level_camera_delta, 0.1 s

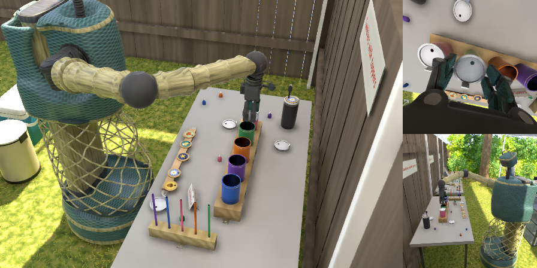R 199 935 1291, 0 100 0, -28 1 -96, 65. Base. Camera 1147, 0 63 78, 100 1 0

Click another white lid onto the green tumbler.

R500503496499496500492 B500500500
